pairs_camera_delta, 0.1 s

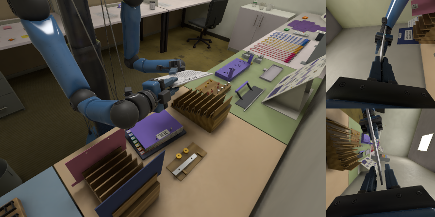R 36 -83 599, 61 -45 65, -16 -88 -45, 25. L 40 -142 733, -19 39 -90, 12 92 37, 8. Base. Camera 656, 5 -73 -68

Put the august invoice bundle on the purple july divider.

R: position x=+0 y=+1 z=+0 rotation rx=+0.1 ry=+0.0 rz=+0.0 grip=+4 | L: position x=+0 y=+0 z=+0 rotation rx=-0.1 ry=+0.0 rz=-0.1 grip=-8 | base forward=+0 left=+0 turn_left=+0.0
